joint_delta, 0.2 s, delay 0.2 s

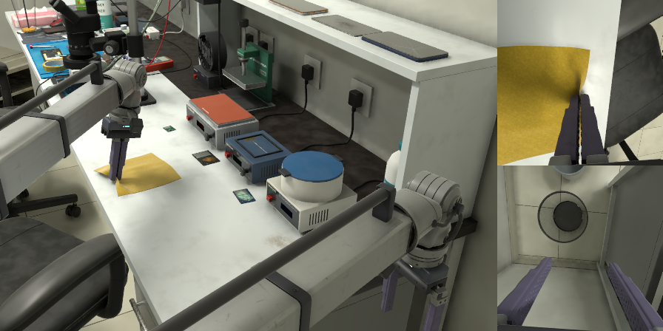R joints -16 182 182 0 -90 16, 785 42 761, 0 0 -100, 0 100 0, 80. L joints 47 158 182 -9 -101 50, 494 704 768, -25 -4 -97, -96 -14 25, 2. Torso joints 510. Camera 266 -391 1397, 41 77 -49, 89 -46 1

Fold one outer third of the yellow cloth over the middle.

L447530529361387516498
